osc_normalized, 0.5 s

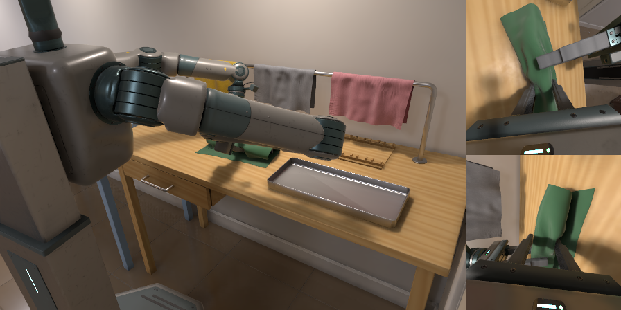R 559 -196 854, 81 7 -58, -58 8 -81, 56. L 575 -140 841, -51 -11 -85, -86 11 50, 43. Base. Camera -428 -751 1419, 75 46 -48, 48 -87 -8

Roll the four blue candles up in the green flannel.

[0.003, -0.088, 0.020, 0.057, 0.411, 0.000, -0.20, 0.002, 0.000, -0.002, -0.013, -0.044, 0.002, 0.35, 0.000, 0.000, 0.000]
